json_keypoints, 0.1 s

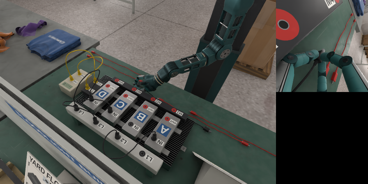R 309 -306 44, -5 -82 -58, -89 -23 40, 8, tips 0 -17 152, 4 2 150, -14 8 152. Base. Camera 911 99 769, -56 -37 -74, -57 82 3
{"arm": {"points": [315.0, -207.6, 113.7, 322.0, -302.2, 38.8, 296.9, -308.8, 50.2], "thumb": [0.0, -16.9, 151.9], "index": [4.1, 2.3, 150.5], "middle": [-13.7, 7.9, 151.8]}, "base": [0.0, 0.0, 0.000]}

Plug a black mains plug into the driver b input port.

{"arm": {"points": [315.7, -206.1, 116.2, 318.4, -302.0, 43.4, 300.8, -306.6, 51.5], "thumb": [0.0, -11.7, 149.6], "index": [2.5, 2.0, 149.8], "middle": [-7.6, 2.8, 148.6]}}
